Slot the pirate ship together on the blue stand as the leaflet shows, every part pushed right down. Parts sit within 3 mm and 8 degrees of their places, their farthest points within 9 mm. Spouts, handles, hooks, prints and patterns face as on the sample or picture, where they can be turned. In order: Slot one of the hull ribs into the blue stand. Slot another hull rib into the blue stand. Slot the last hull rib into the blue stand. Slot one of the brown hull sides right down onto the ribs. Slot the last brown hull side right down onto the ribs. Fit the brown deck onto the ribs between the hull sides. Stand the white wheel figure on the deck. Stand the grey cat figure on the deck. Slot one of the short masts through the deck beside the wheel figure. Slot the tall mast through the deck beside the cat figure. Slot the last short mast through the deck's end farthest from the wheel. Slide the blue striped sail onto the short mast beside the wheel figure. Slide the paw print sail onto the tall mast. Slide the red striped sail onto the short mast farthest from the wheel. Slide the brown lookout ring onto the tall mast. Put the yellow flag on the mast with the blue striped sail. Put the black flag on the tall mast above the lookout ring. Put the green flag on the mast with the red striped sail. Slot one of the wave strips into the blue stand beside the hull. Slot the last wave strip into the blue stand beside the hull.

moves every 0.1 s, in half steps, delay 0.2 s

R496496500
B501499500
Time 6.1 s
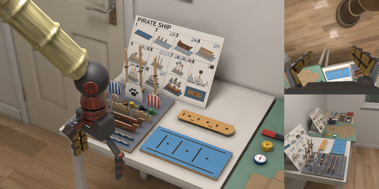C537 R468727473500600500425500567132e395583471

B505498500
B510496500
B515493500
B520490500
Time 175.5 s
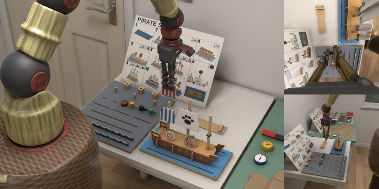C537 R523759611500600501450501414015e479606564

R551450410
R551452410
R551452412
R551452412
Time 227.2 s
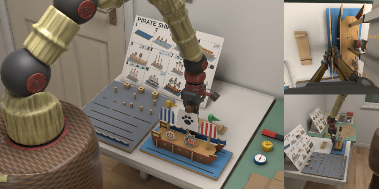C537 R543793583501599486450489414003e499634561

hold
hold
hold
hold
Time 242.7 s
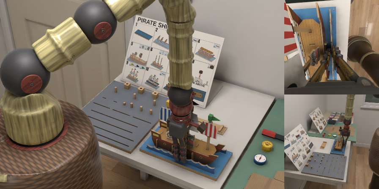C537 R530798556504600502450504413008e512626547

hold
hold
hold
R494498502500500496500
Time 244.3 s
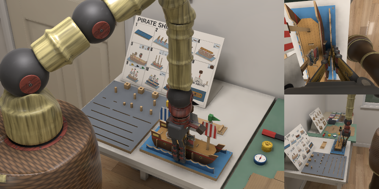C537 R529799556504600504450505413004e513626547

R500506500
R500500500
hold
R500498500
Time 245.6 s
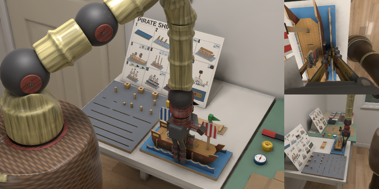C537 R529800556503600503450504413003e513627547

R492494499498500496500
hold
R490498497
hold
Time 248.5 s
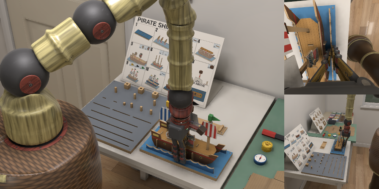C537 R529800556503600504450505414003e513627547

R500498498
R500496498500500500510
R500496498500500498503
R500494500
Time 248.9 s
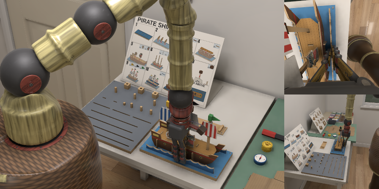C537 R529800556503600503450504413003e513627547

R498492500
R496488502
hold
hold
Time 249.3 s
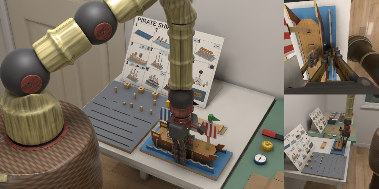C537 R530799556503600503450505413008e513627547

hold
R492500497500500500492
hold
hold
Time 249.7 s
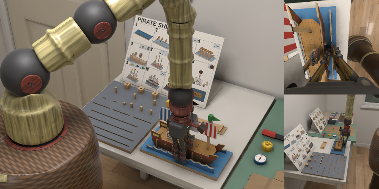C537 R529798556503600503450505413007e513626547

hold
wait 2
R496500502
R498506500502500500500
R498510500
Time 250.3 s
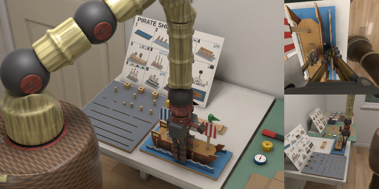C537 R529799556503600503450504413004e513626547

R498516500
R498518500
hold
R498508500
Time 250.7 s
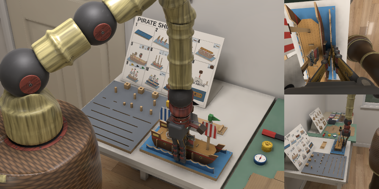C537 R529799556503600504450505413004e513627547

R498504500
R498500500
hold
hold
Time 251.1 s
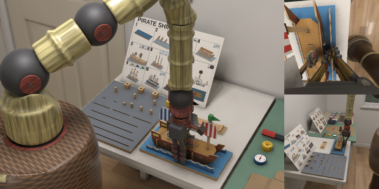C537 R529800556503600503450505413003e513627547

R500498500
R500496498500500498510
R500496498500500498503
R502494500
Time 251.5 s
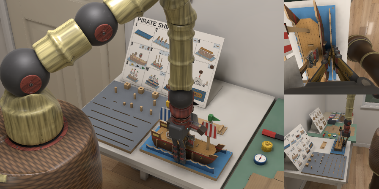C537 R529800556503600503450504413003e513627547

R502492500
R494492500498500498500
R490494501498500496500
R490494501
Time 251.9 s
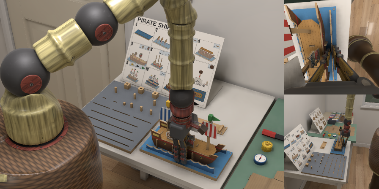C537 R530799556503600503450504413013e513627547

R490496499498500494500
hold
hold
R494494498502502498492
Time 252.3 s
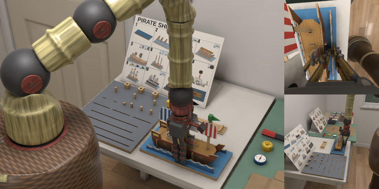C537 R530798556504600502450504413010e512626547

hold
R494502498500500498500
hold
hold
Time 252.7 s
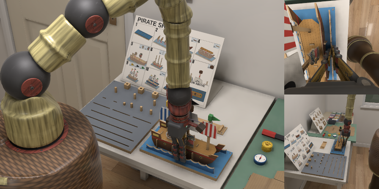C537 R529798556505600502450504414004e510626547

R494500502
hold
R492500503502500500500
R492502503
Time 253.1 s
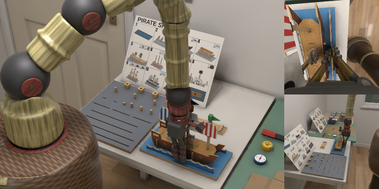C537 R529798556506600502450504413004e509626546

R494502503504500502500
R494504502504500504500e532508507
R496508500504500504500
R498512498
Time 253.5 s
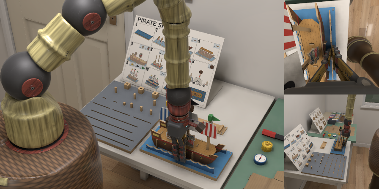C537 R529798556505600502450504413004e509626547

R498516498504500502500
R498518500
R498516500
hold
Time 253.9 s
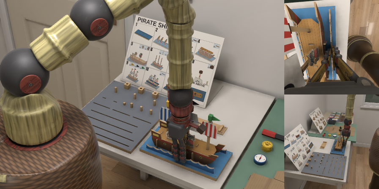C537 R529799556503600504450505413004e513626547

R498506500
R498502500
hold
hold
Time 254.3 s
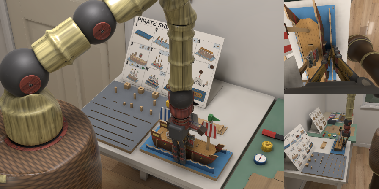C537 R529800556503600504450505413003e514627547

R498498500
R500496498500500498510
R500496498500500498503
R500494500
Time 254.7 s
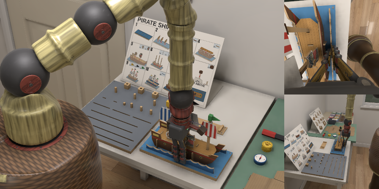C537 R529800556503600504450505413003e514627547

R498490500
R494488502
R488494499
hold
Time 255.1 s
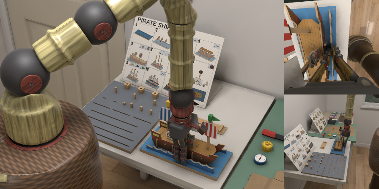C537 R530799556503600504450505413008e513626547

hold
R492498497500500498492
hold
hold
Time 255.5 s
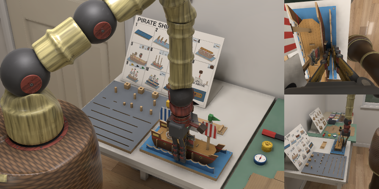C537 R529798556503600504450505413008e513626547

hold
hold
hold
hold
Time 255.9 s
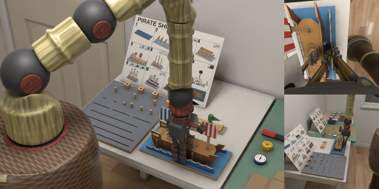C537 R529798556503600503450504413004e513626547

R494500502500502498500
hold
R494502502
R496504500502500500500
R496508500
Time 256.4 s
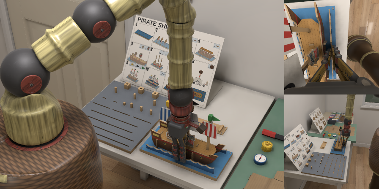C537 R529798556503600503450504414004e513626547

R498512498
R498516498
R498518500
R498516500
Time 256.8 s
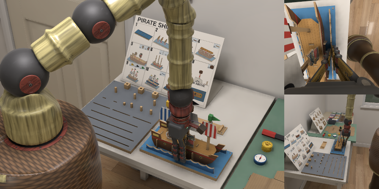C537 R529799556503600504450505414004e513626547

R498512500
R498506500
R498500500
hold
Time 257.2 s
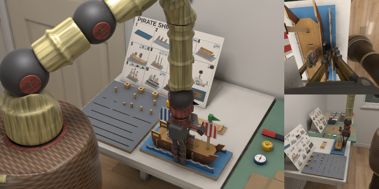C537 R529800556503600504450505414004e513628547

hold
R498500498502500500510
R498500498502500500504
hold
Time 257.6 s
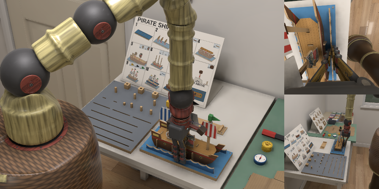C537 R529800556503600504450504414003e513627547

hold
R492496497
R494492500
R492486499
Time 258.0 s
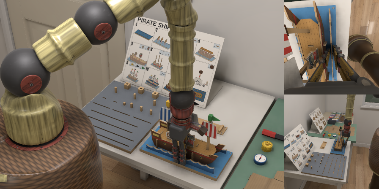C537 R529800556502600504450505414015e514627546

R490476497502500498500
R490466497
R492472499502500498500
R494482502502500498500
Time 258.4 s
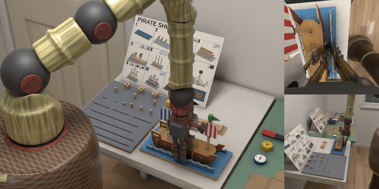C537 R529797556503600505450506414010e513625546

R492494501
hold
hold
R494500498500500500490
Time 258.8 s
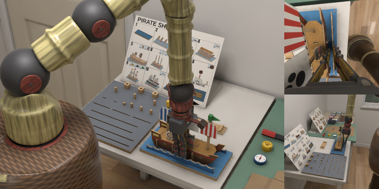C537 R529793557504600506450507414010e511621545

hold
hold
hold
hold
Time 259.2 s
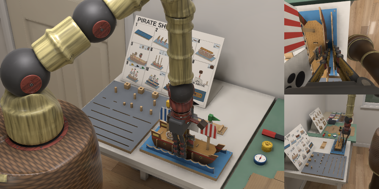C537 R529793557504600506450507414010e511621545

hold
hold
hold
hold
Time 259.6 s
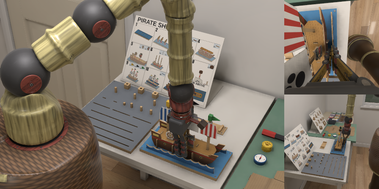C537 R529793557504600506450507414000e511621545

R492504497
R490512497
R490518499
R492520499
R490524497
R492530497
